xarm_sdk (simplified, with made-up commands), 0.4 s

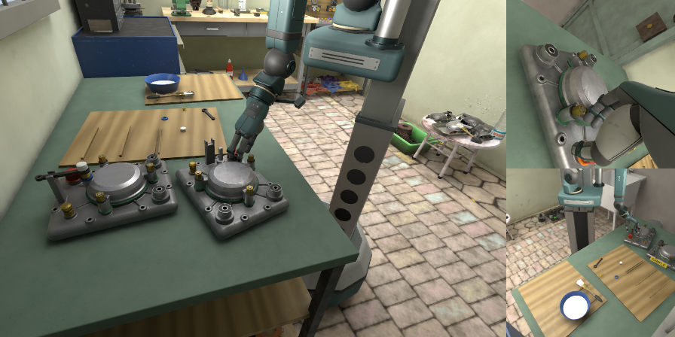R 166 442 870, 21 1 -98, -2 100 0, 34, tips 15 22 124, 21 71 125, 4 71 125. Base. Camera -133 946 1251, 38 -71 -59, -86 -50 6
arm.set_servo_cartesian([166.4, 442.3, 869.8, 179.9, 11.8, -178.7])
arm.set_gripper_position(300)
arm.move_thumb(15.1, 22.1, 124.3)
arm.move_index(20.8, 70.7, 125.3)
arm.move_middle(3.9, 71.3, 125.0)
base.move(0.0, 0.0, 0.0)

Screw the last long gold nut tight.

arm.set_servo_cartesian([176.4, 440.2, 885.2, 179.8, 14.3, -177.0])
arm.set_gripper_position(355)
arm.move_thumb(15.4, 19.6, 124.1)
arm.move_index(20.7, 74.0, 125.0)
arm.move_middle(3.9, 73.8, 125.0)
